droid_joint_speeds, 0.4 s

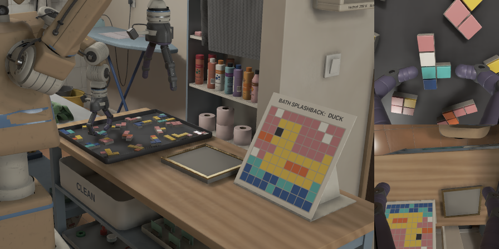R joints 155 29 -126 108 -76 51 67, 335 -269 358, 0 0 -100, 0 100 0, 126, tips 0 -74 146, 0 74 147. L joints 96 35 -126 85 -57 6 -10, 423 332 11, 0 0 -100, 87 49 0, 47, tips 0 32 130, 0 -32 131. Torso joints 523. Base. Camera -334 -1457 688, 51 80 -32, 84 -53 1

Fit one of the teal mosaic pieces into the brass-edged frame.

[0.00, 0.00, 0.00, 0.00, 0.00, 0.00, 0.00, 0.00, 0.000, 0.000, 0.000, 0.000, 0.000, 0.000, 0.00, 0.00, 0.00, 0.00, 0.00, 0.00, 0.00, 0.71, 0.000, -0.016, -0.001, 0.000, 0.017, -0.001, 0.000, 0.000, 0.000, 0.000]
